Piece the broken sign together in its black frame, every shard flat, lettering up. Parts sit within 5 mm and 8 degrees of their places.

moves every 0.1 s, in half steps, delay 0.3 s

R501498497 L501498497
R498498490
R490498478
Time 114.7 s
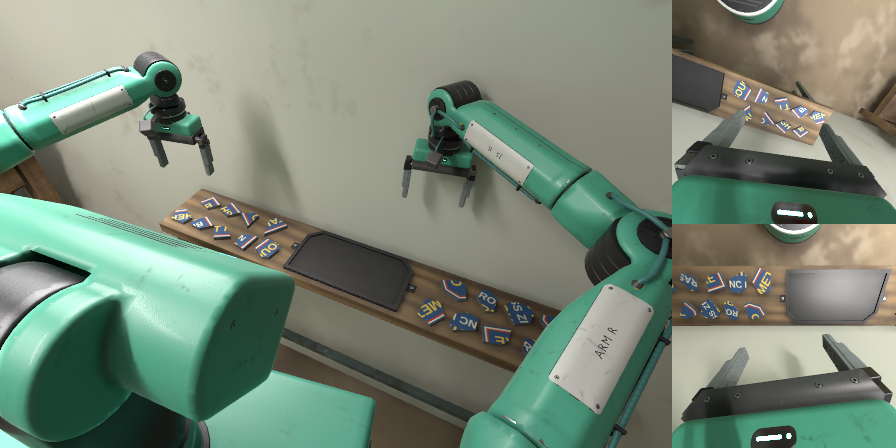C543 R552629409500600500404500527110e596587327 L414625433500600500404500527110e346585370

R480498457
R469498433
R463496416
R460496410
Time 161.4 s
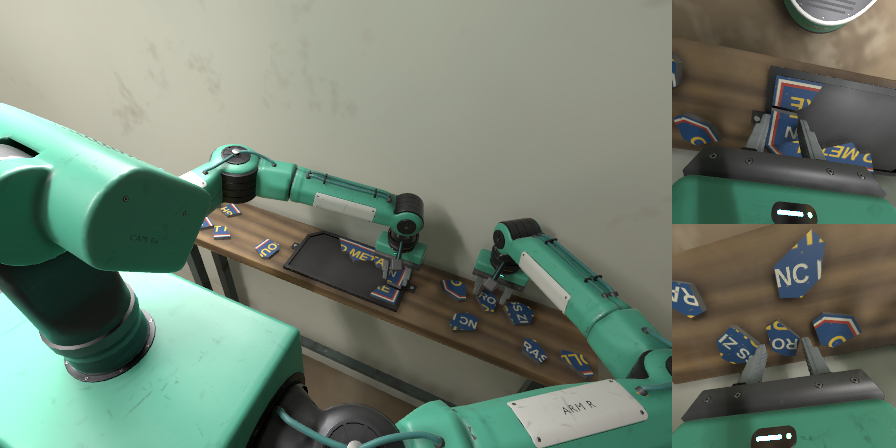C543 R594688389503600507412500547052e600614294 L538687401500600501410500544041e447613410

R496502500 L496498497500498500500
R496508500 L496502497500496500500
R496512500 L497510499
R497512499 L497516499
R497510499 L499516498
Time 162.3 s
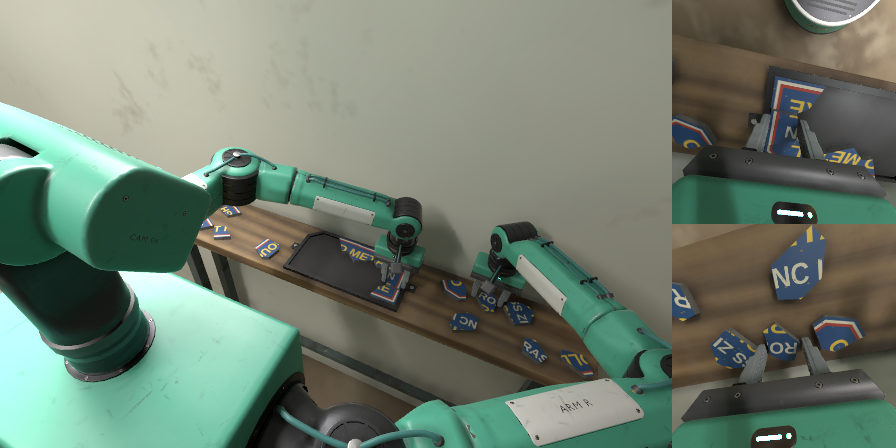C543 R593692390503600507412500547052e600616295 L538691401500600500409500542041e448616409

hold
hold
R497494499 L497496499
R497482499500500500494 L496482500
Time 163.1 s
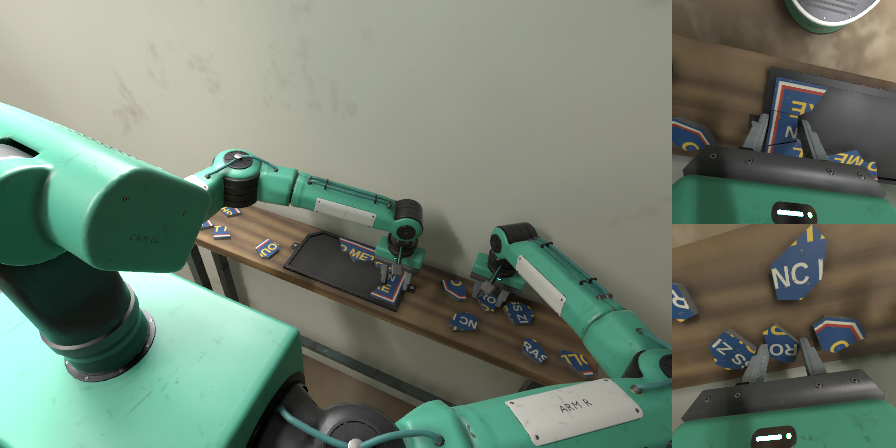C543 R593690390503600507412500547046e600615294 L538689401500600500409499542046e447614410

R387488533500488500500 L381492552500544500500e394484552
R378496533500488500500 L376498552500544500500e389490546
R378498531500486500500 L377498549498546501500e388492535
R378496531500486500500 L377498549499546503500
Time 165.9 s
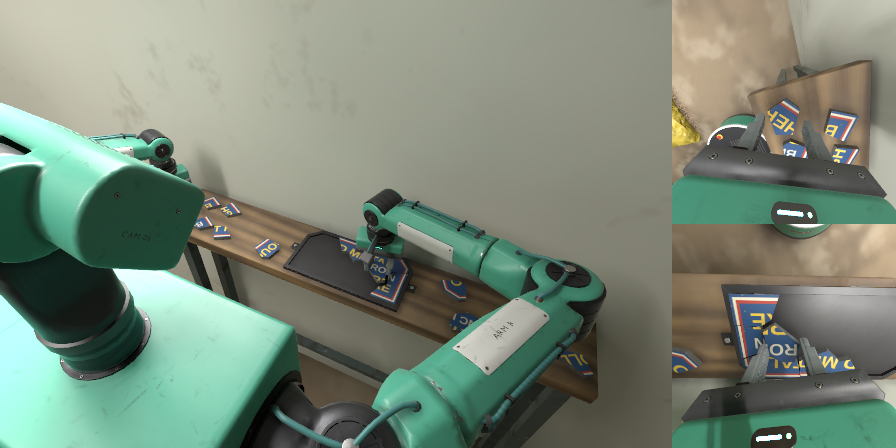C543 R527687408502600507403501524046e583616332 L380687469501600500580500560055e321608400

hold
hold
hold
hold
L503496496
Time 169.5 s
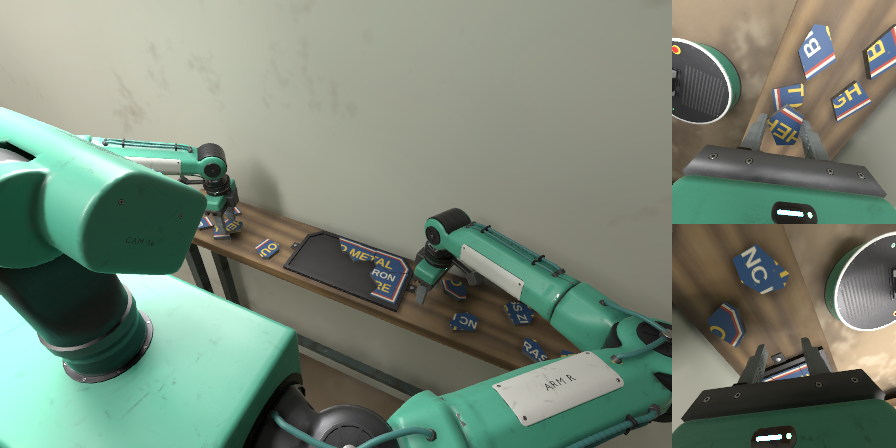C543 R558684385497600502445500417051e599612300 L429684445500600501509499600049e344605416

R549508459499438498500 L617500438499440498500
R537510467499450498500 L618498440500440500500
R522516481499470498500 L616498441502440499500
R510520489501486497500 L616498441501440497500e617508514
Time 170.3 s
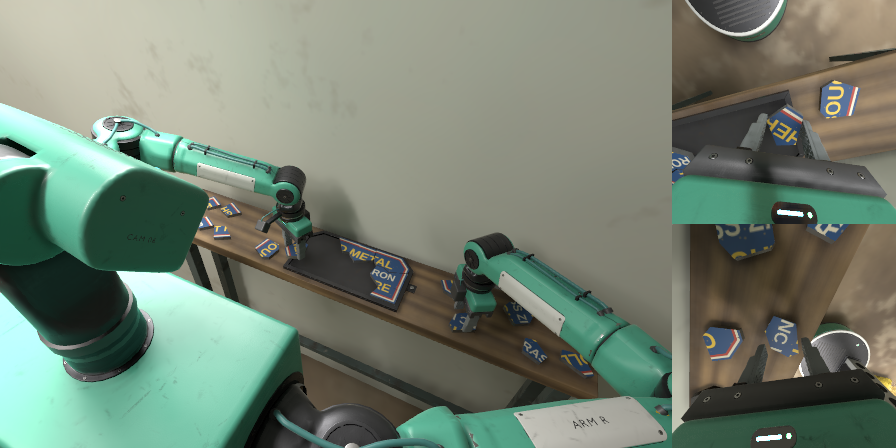C543 R574689373500600500508500400051e602612286 L480684420500600500429499570049e390607428

L614498442499440498500
L607498445501444497500e612508470
L592500450501452497500
L573502461501462497500
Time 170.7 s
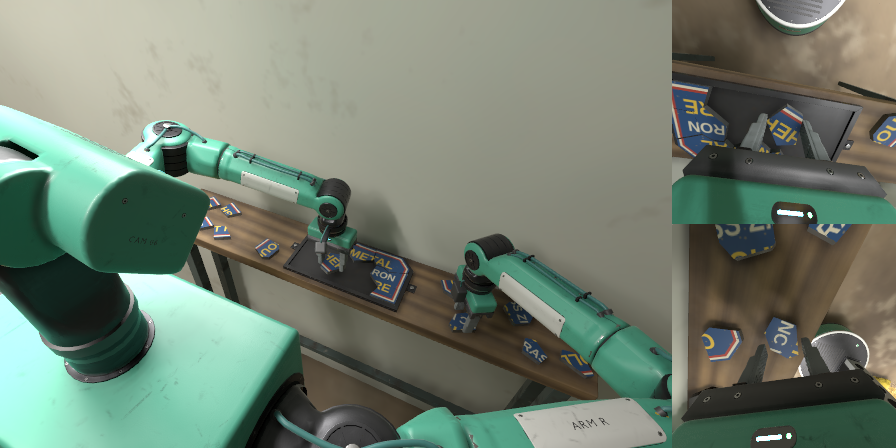C543 R574689373500600500508500400051e602612286 L501684409499600500408499538049e409608426

L544508475499476498500
L519510489500488500500
L505506497500494500500
hold
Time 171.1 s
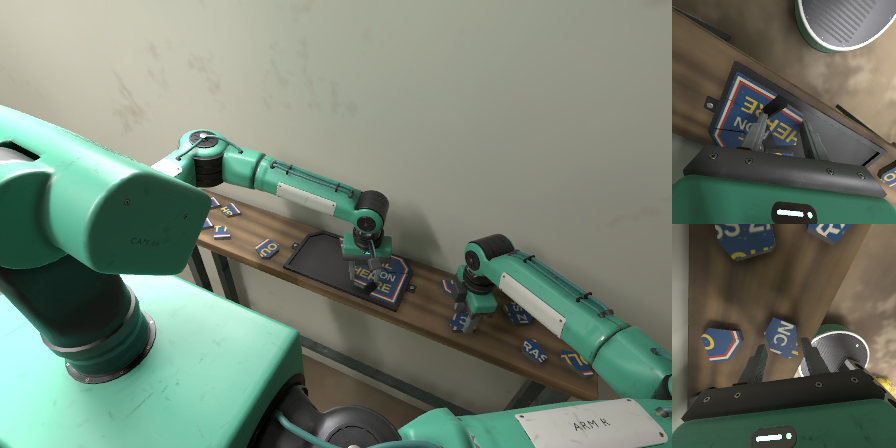C543 R574689373500600500508500400051e602612286 L521685400500600500400500506049e431611419

hold
hold
hold
hold
R496496500 L494498501
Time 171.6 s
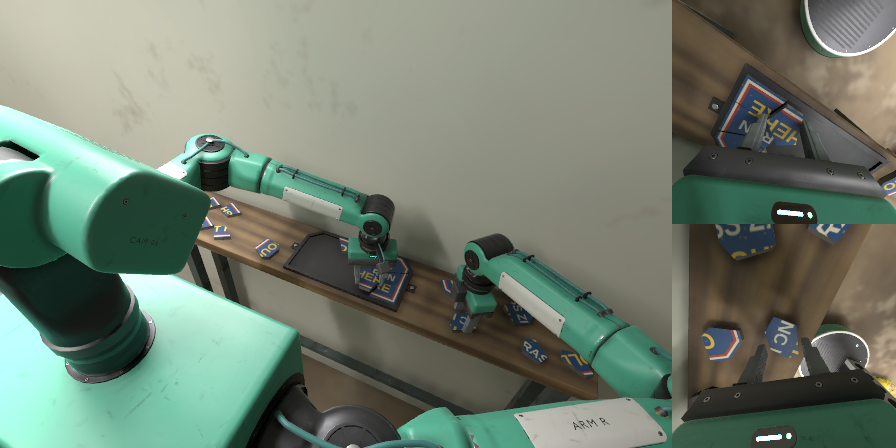C543 R574689373500600500508500400051e602612286 L522686399500600500400500503049e433612418

R494496501 L492498502
hold
hold
hold
R497504499 L497500499
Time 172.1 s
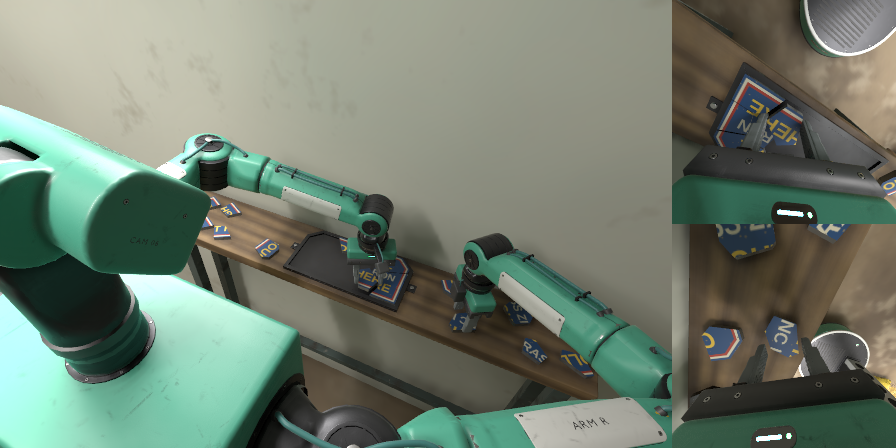C543 R573688373500600500508500400051e602612286 L521686400500600500400500503049e432612418

R497510499502500499500 L497502499
R497512499 L497510499
R497510499 L497516499
R497508499 L500514496
R497506499 L504506494501500497500
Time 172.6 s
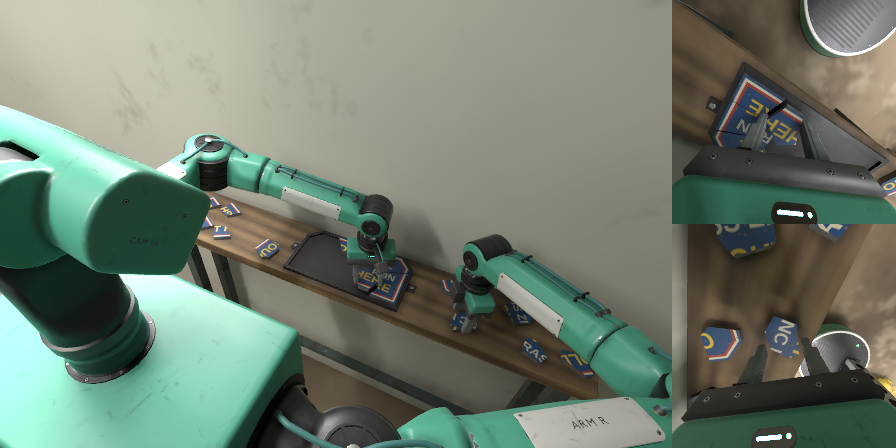C543 R573690373500600501508501400051e602613286 L521687400500600500400500503049e432613418

L502500495
R497500499500500500490 L498498496500500500510
L497498499500500500505
L497498499
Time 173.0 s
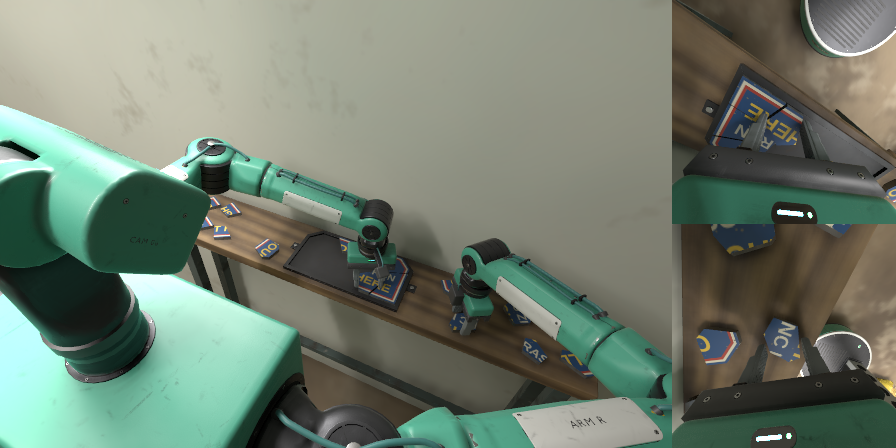C543 R573692373500600501508501400051e602614287 L522690399501600500400501503049e433614418

hold
R497496499499500498494 L496496500
R497482499e500488504 L492484502500502500500
R495464503500504500500 L481470507500506500500
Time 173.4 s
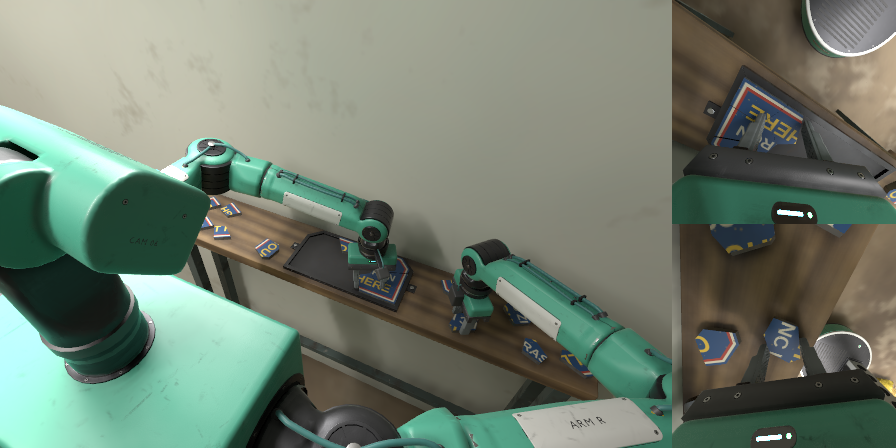C543 R573692373500600501508501400045e602614287 L522690399501600500400501503054e433614418

R483460510500524500500 L449468524500520500500
R467466520500546500500 L415476540500534500500e422478532
R457478531500564500500e494496543 L394486552500542500500
R453488536500576500500 L385494556500544500500
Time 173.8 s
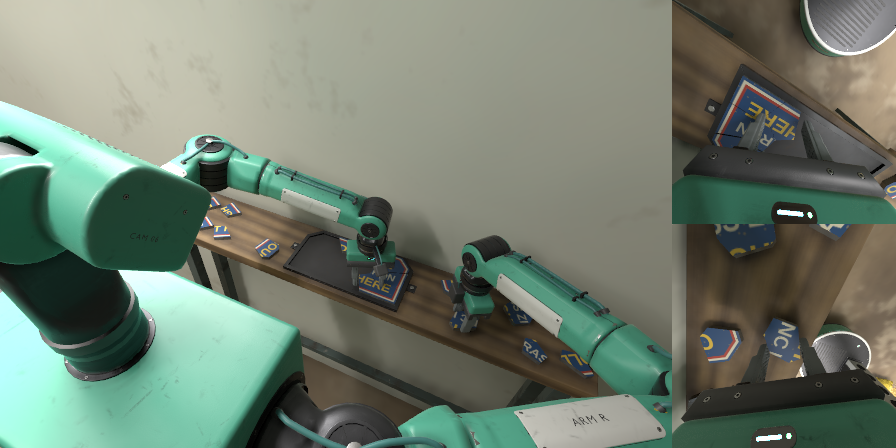C543 R573688373500600500505500400045e602611288 L519686400500600501400500507054e428611420

R451494536500580500500 L384498554500546500500
R450498535500580500500 L386498554501546502500e392490515
R450498535500582500500 L385498556501546502500e387490509
R451496536500582500500 L385498556499546503500e388492502
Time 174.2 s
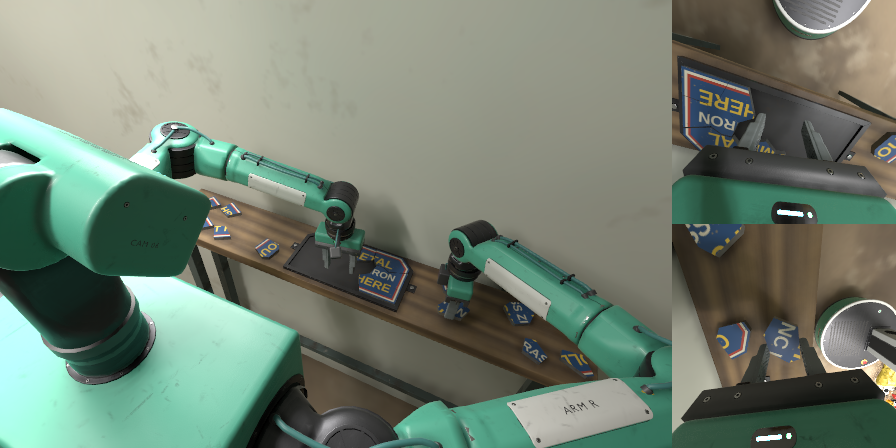C543 R564684380500600500458500409045e600611297 L497684411501600501407501536054e404608427

R448500535500582500500 L381500556499546503500e389494495
R449498537500582500500 L383498557500548500500e388496488
R451496536500580500500 L387496555500548500500e392498482
R451496536502580499500 L386498554500546500500e396498476
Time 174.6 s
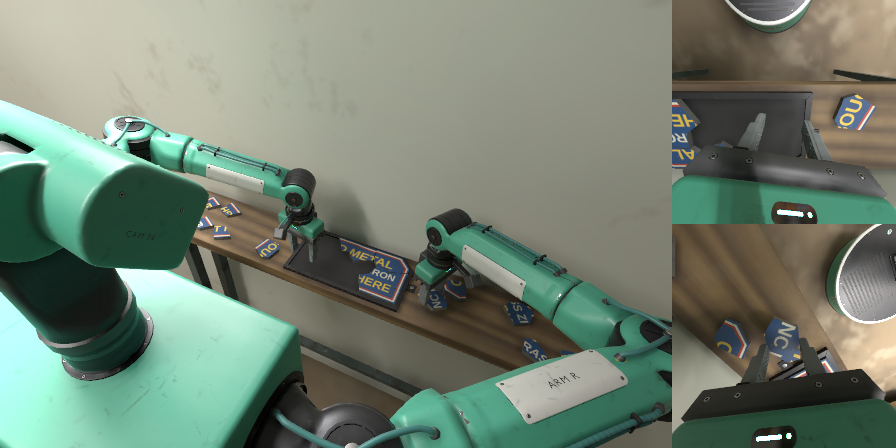C543 R554685388500600500414500449045e596612308 L473684423500600501425500566054e380606427

R450502535500580500500 L386502554501546502500e405500472
R451496536500582500500 L387498555501546502500e412498468
R450496535500582500500 L389498555501546502500e418500466
R451496536502582499500 L393500550500544500500e423504463
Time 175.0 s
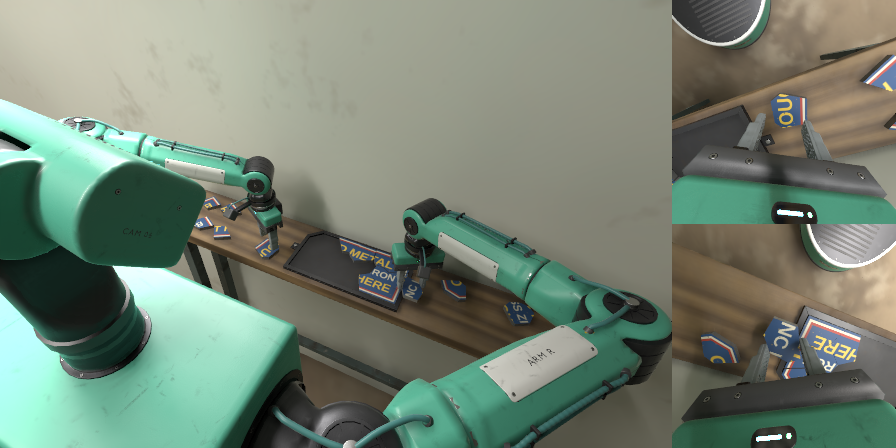C543 R544685396500600500400500505045e592613319 L449684435501600500451500587054e357605422

R452498534500580500500 L411506542500536500500e442506470
R454498533500580500500 L433512531501528502500e461508478
R453496536502580499500 L461516521501518502500e485504492
R455502532500578500500 L484518508
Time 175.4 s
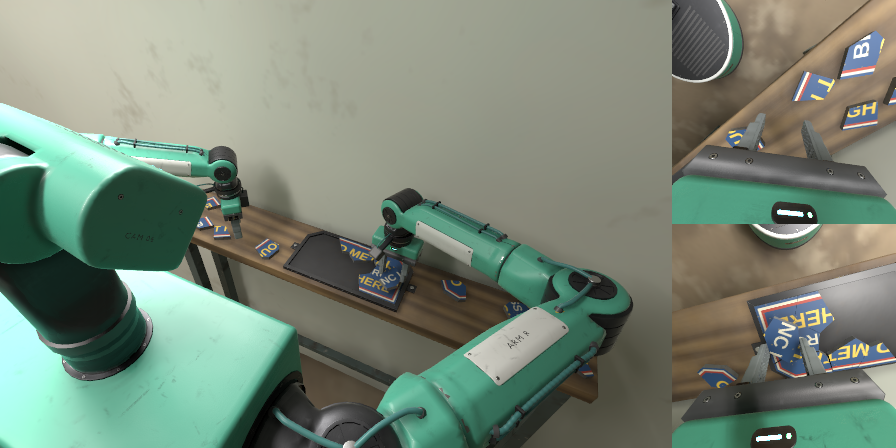C543 R533685404501600500420501560045e585615329 L426685446501600500481500598054e340606414

R461500529501568502500 L497510499
R470504521501554502500
R480506514502536499500
R489510505502520499500 L501496497
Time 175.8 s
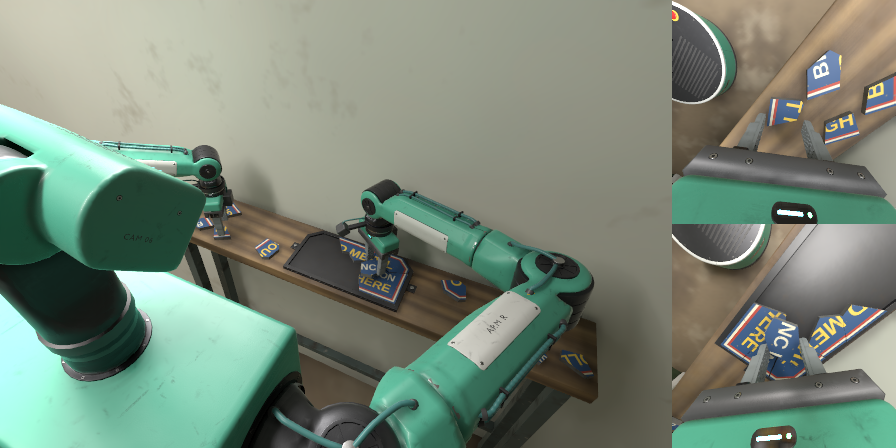C543 R523685411500600499465501594045e578616338 L418688450500600500492500600054e337607413

hold
R501502497500502500500
hold
R501498497
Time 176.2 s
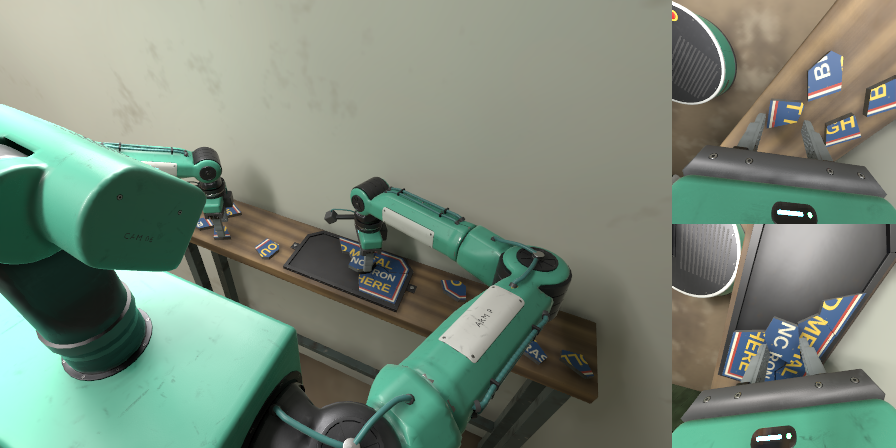C543 R519687414500600500488500599045e576618341 L418688450500600500492500600054e337607413

hold
hold
R503498496 L503498496
R505498496 L505496496
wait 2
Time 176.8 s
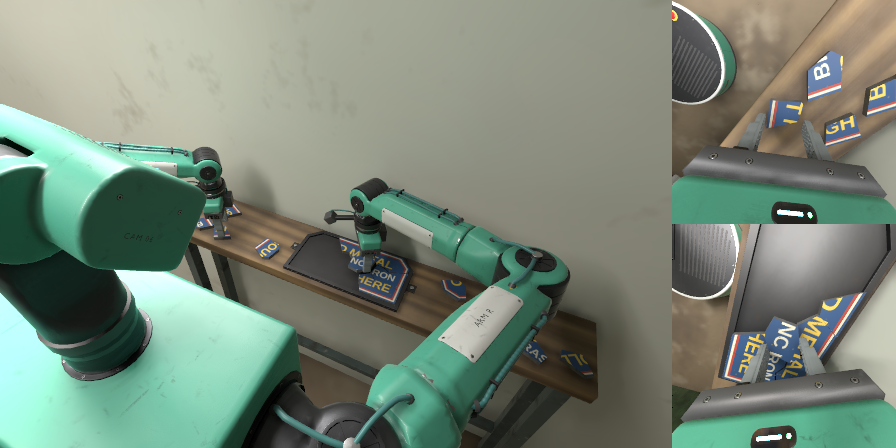C543 R519687414500600500488500599045e576618341 L419688450500600500492500600054e337607413

L501498497
hold
L501500497
R501500497 L501504497
R503502496 L501510497
R503504496 L501512497
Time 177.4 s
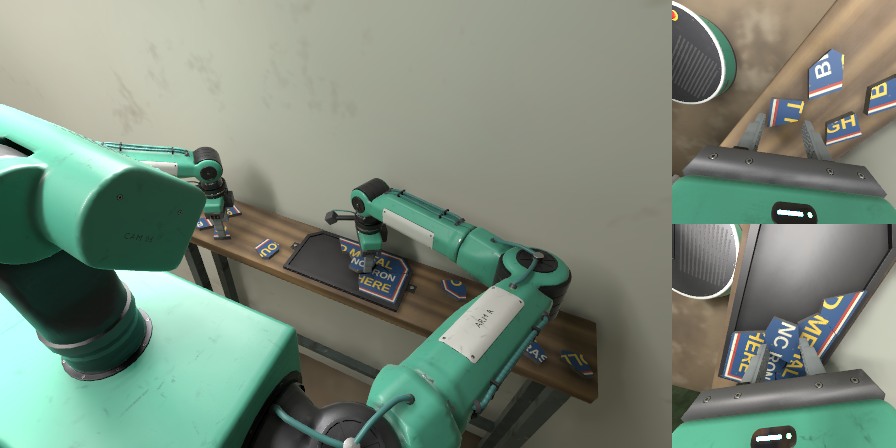C543 R520687414500600500488500599045e576618341 L419688450500600500492500600054e337607413

R501504497 L501510497
R501508497 L501506497
R501510497 L500504496
R505508497 L500502496
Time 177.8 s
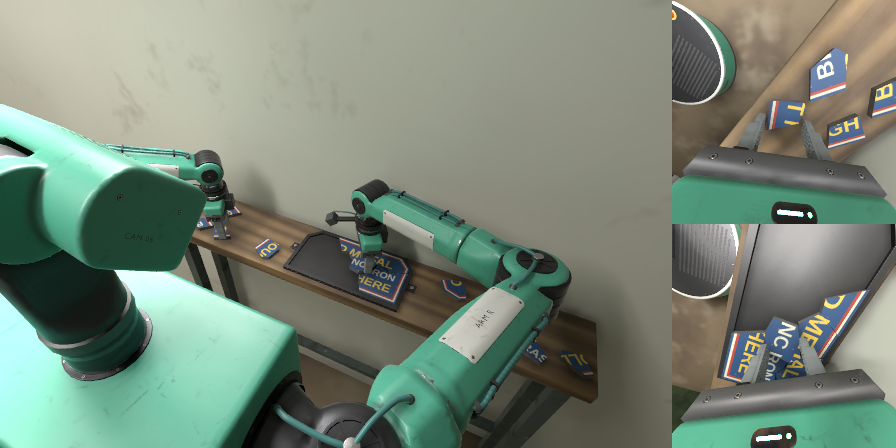C543 R520688414500600500488500599045e576619341 L419691450500600500492500600054e338608413

R508504498 L501500497
R506500499
R502498499500500500510 L501498497500500500489
R501498497502500499505
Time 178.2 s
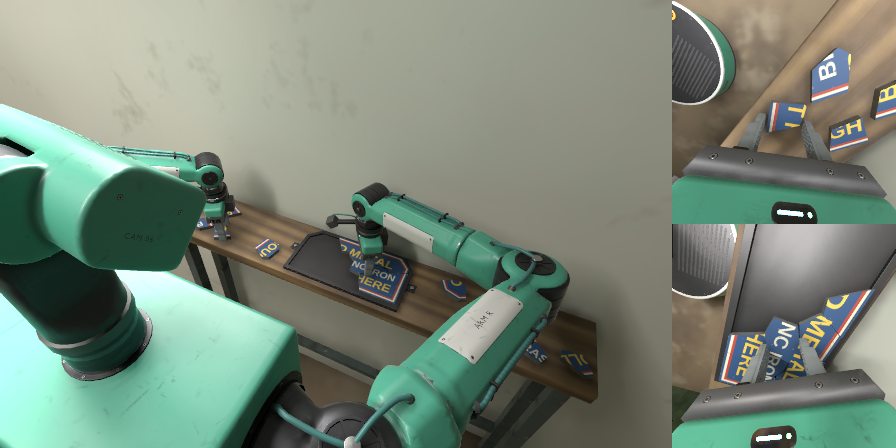C543 R521690414500600500488500599045e576620340 L419692450500600500492500600054e338608413

R501498497
hold
R501492497 L501492497500500500494
R507480497500496500500 L501476497
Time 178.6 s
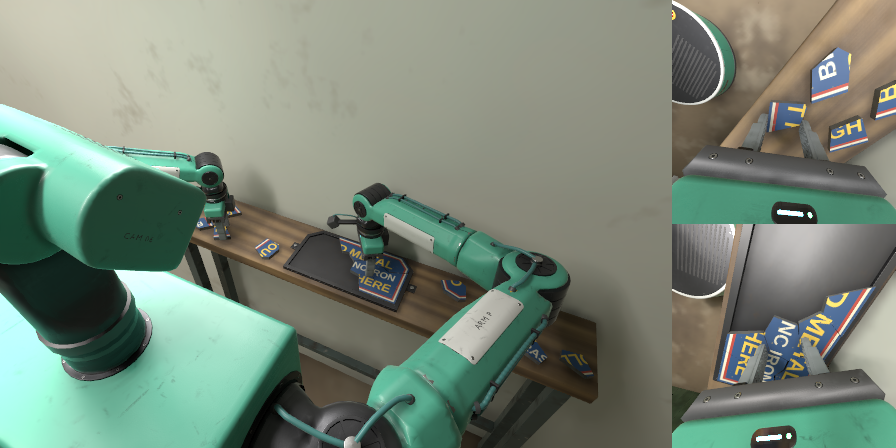C543 R521690414500600500488500599050e576620340 L419692450500600500492500600047e338608413

R521470492499484498500 L514462491502502499500
R548470484500464496500 L542460476503508501500
R575478476502444495515e536474459 L574468461501512502500
R593490472502432495500 L604480449498516501500e579490540
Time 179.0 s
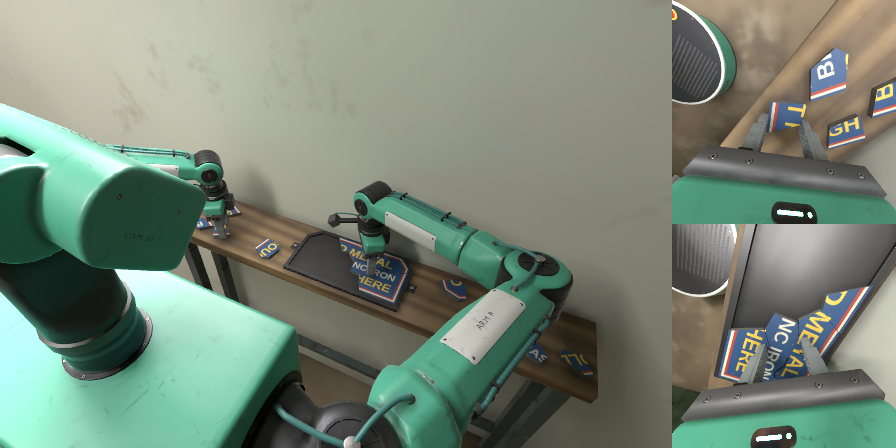C543 R523687414501600500483500599050e578618339 L420688449501600500492500600046e338607413

R595496471504428494500 L619492442498518501500e598494544
R595500471504426494500 L621498437500520500500e605500541
R595498471506426495500 L620498435500520500500e607504536
R595496471506426495500 L619496438499520498500e611504530
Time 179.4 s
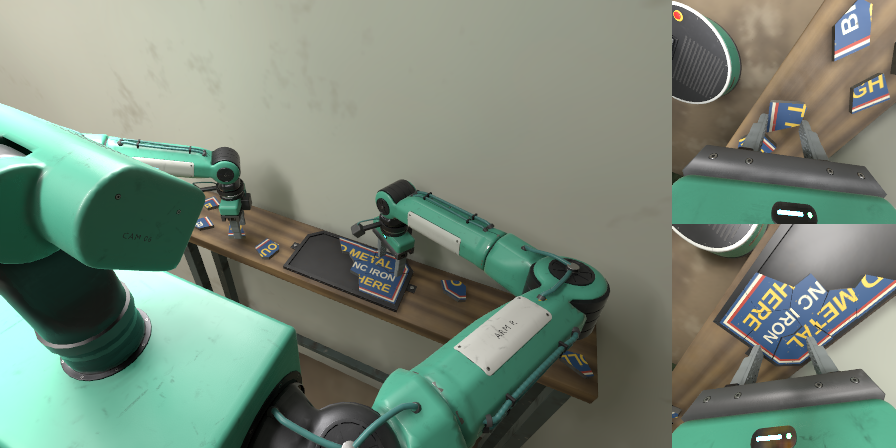C543 R537684410504600502447500585065e584614332 L436684442500600500501500600046e347606418

R593496472507428497500 L619496438499520498500e619504523
R590502471505430497500 L619500438501520497500e620506516
R581502475505436497500 L621498439502520499500e621508509
R566506480505446497500 L620498439500520500500e624510501
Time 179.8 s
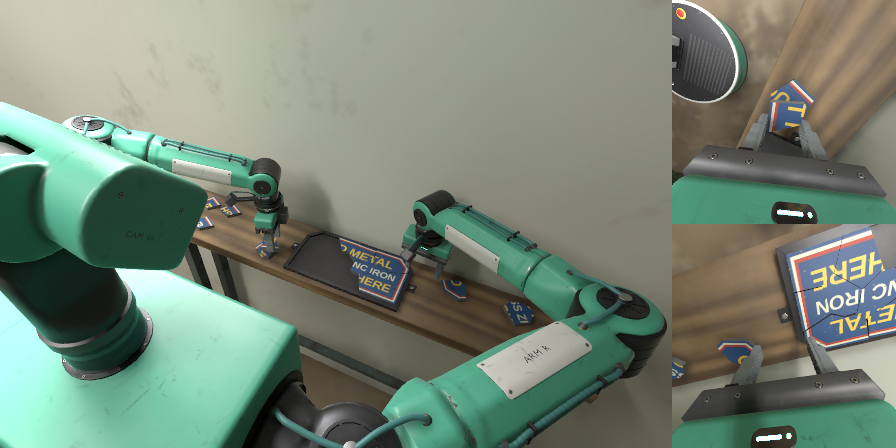C543 R560684404504599510408500540065e594612313 L465684427500600500517500598046e375606427

R549512486504460498500 L617498438499520498500e625508492
R527516492502478499500 L613498440499518498500
R509516496500490500500 L606500444502518499500
L591500453500516500500
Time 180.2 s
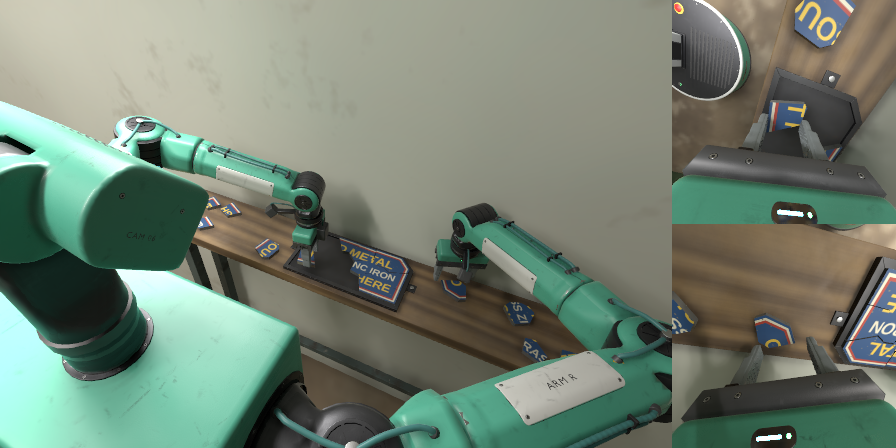C543 R575686400500599515400500502065e598613303 L490684414500600500532500595046e401607427

R496500500 L567504464499512498500
L538508478
L517510490501502497500e521504492
hold
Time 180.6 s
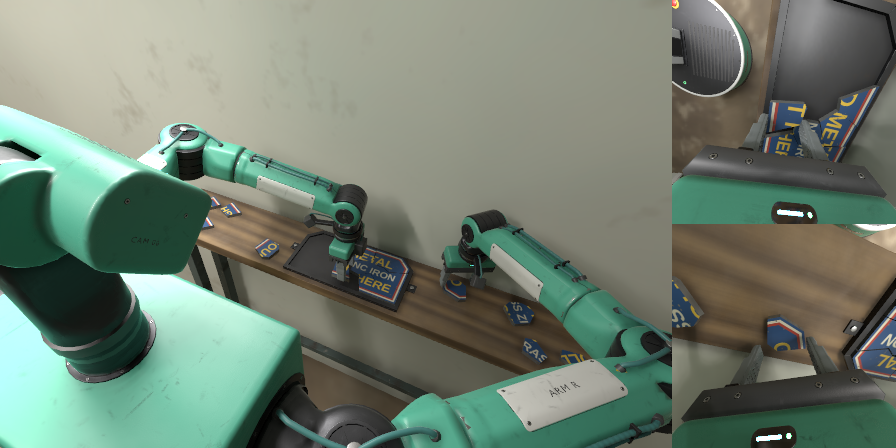C543 R576688399499599515400500497065e598614302 L510685405499600500542500591046e422610423

hold
hold
hold
hold
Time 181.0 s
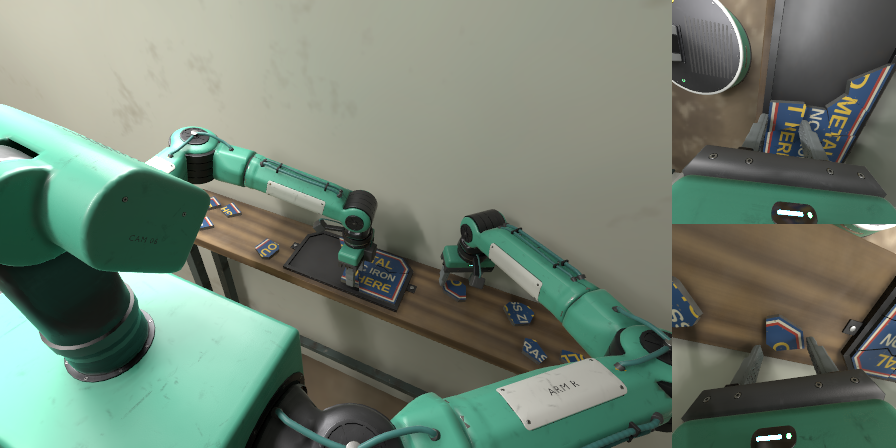C543 R576688399499599515400500497065e598614302 L513687403500600500543499590046e424610422

hold
R496496500 L496498500
R494496501 L494498501
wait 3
R497504499 L498500496500504500500
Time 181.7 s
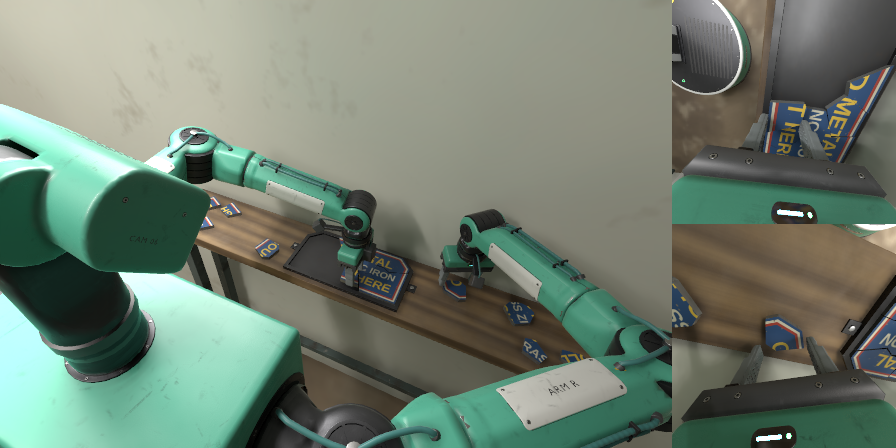C543 R576688399499599515400500497065e598614302 L512687404500600500543499590046e424610422

R496510497
R496512497 L498502496503504501500
R499512498 L499504498
R499514498 L499508498500500500500
R497514499 L497512499
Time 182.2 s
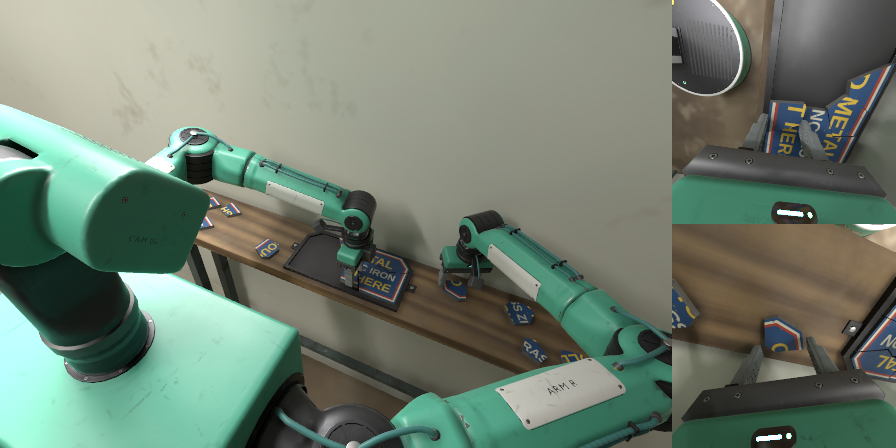C543 R575690399499599515400500497065e598615302 L512687403500600500545499589046e424610422

R496510500 L499510498
R497504499 L503504496
L502500495
R499498498499500498490 L500498496500500500510
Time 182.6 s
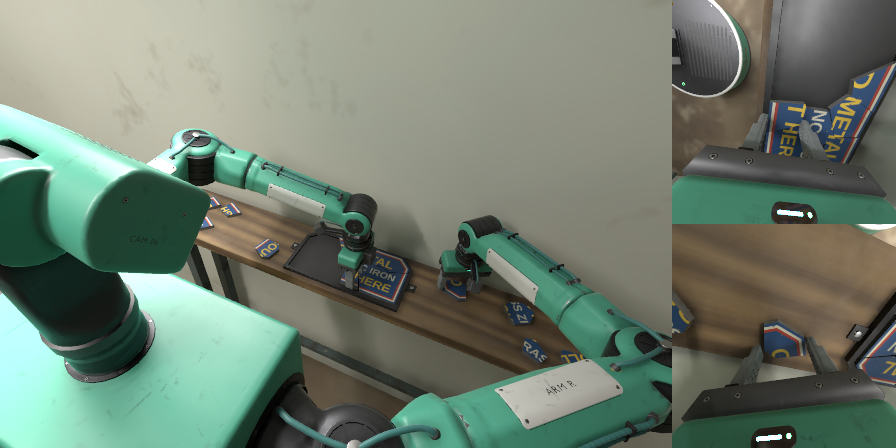C543 R576693399499599515400500497065e598616303 L513689403500600501545499589046e425611422

L499498498500500500505
R496496500500500500500 L497498499
R497496499500500500494
hold
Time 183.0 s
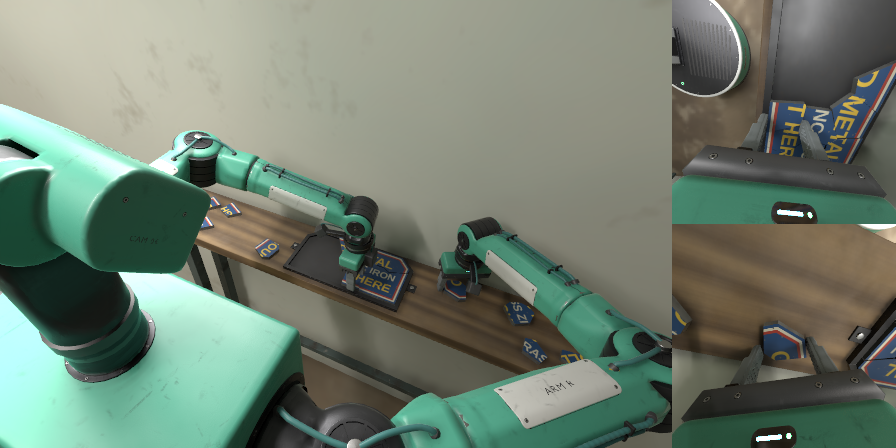C543 R576693399500599514400500497058e598617303 L514690402500600501545499589056e426612421

hold
R497494499 L497496499
R497484499 L493484503499496498500
R494472496500502500500 L485470509499488498500
R477468484500510500500 L456468529500468496500
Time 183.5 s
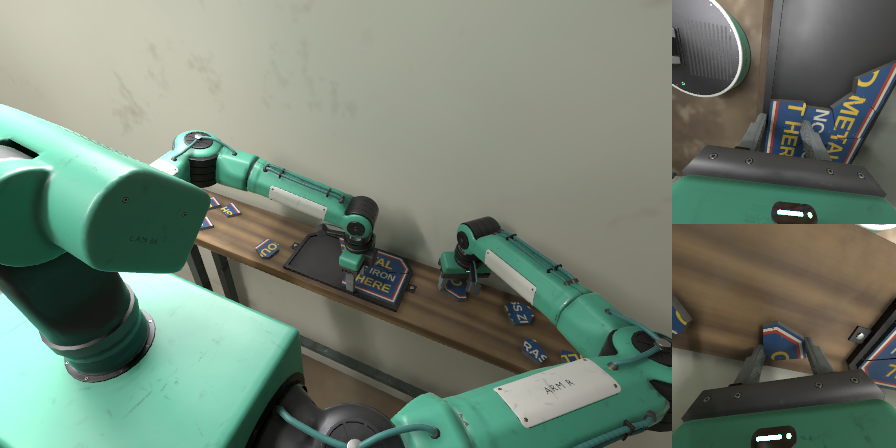C543 R576693399500599514400500497058e598616303 L513690403500600501545499589051e425612421

R457474469500520500500 L430476548498446492500e417486526
R438482458500530500500 L411488564498432490500e394492528
R431492451500536500500 L406494568499426489500e389498521
R435500451500534500500 L404498569499424489500e387500513
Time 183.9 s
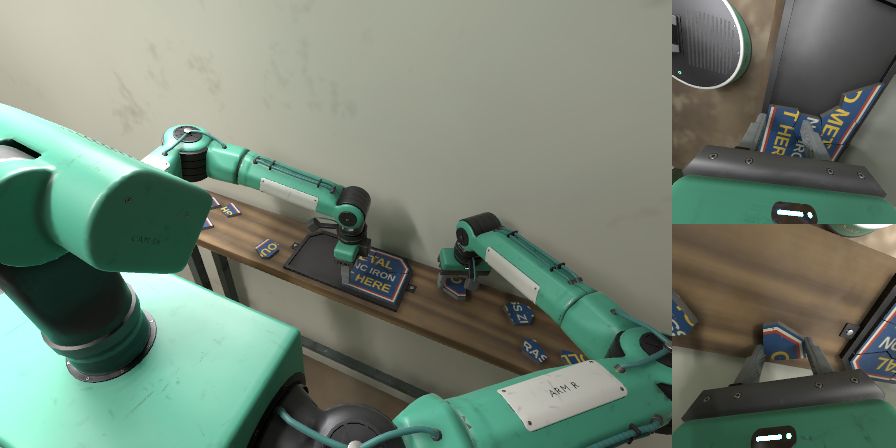C543 R572688396501599514400500505058e599614301 L506684408503600501524499597051e415609425

R448506460500526500500 L406498568501424488500
R466518474500516500500 L406498568502424490500
R480526485500510500500 L406500568505424491500
R490524494 L407500570506424493500e412500491
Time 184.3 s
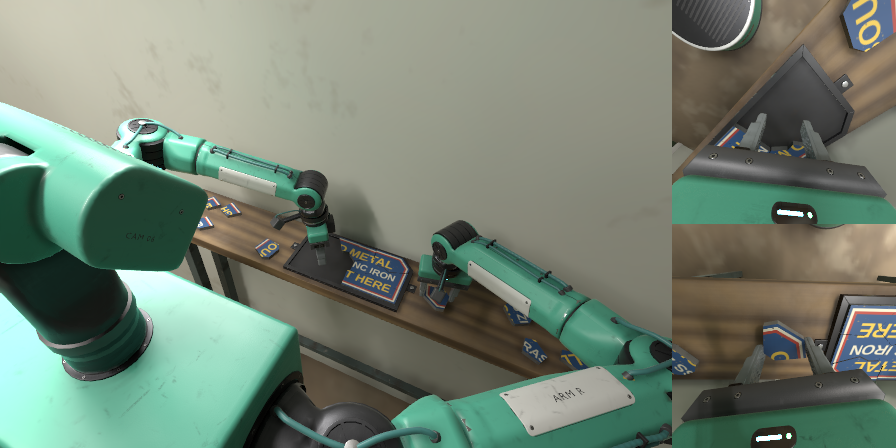C543 R559688387505599514404500528058e599614298 L486684423511599504470499595051e390608428

R496514497 L406498568506424493500e416494486
Re498502505 L408496568508424494500e425494482
R499500498500500500510 L405498567509424496500e431504484
R499498498500500500505 L406498568510424498500e441504483
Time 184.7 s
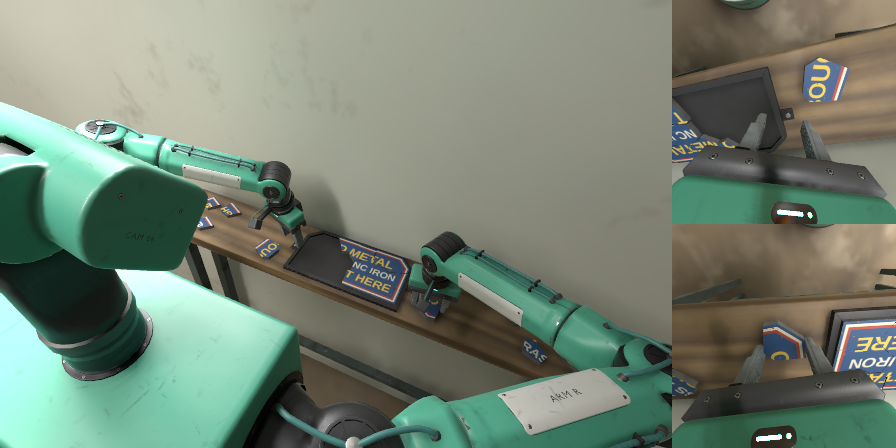C543 R557693385505599514405500532058e599617298 L467684438512598514424500565051e370608426

R499500498 L406500568510424498500e453502485
L406498568511424499500e463500487
R500494500 L406496568511424499500e465504488
R499490498 L407498566510426502500e478506491
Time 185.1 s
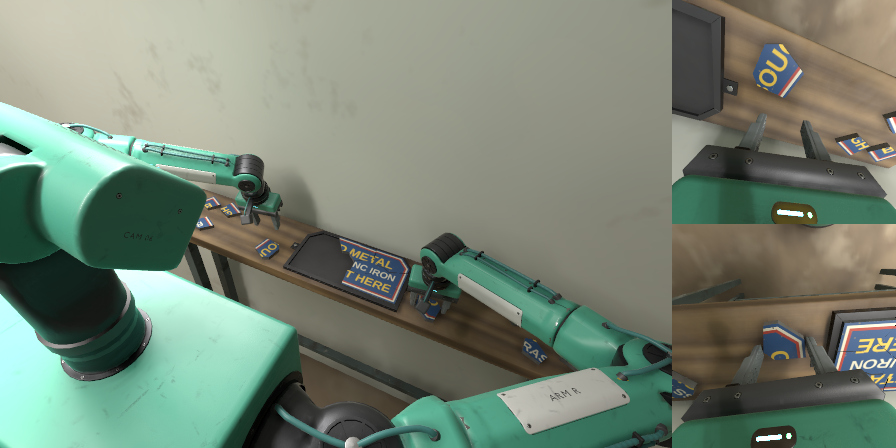C543 R557694385505599514405500532063e599617299 L447684452504597525401500515051e356608422

R499484498500498500500 L413500563511430504500e487504495
R499478498500492500500 L428502554509440505500e496502500
R499474498500486500500 L444506542506452504500e501502502
R498480496500476500500 L465514523504472503500
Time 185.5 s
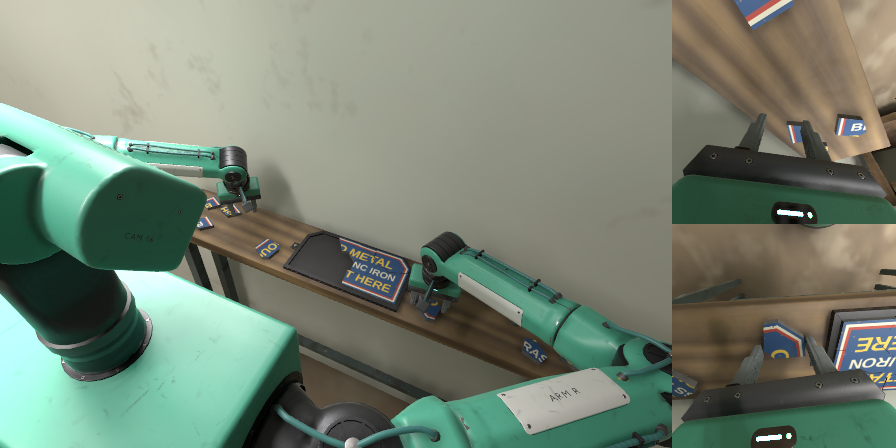C543 R557692385505599514405500531063e599616298 L427684467488595530408500462051e349608419

R500486496498464501503 L483516510503488501500
R499492494498452501500
R499494494498442501500e501492497 L499502498
R499496494497434499500 L501498497500500500500
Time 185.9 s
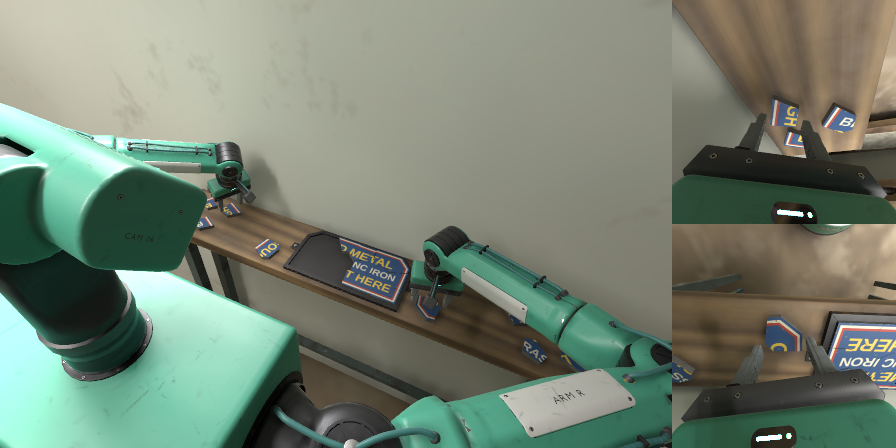C543 R556688385502599514401500514066e600614297 L419687473479594529419500441051e349609419

R499496494497428499500
R498500492496424500500 L499498498
R500500491497422499500e497498508
R498498492496424497500e498496510
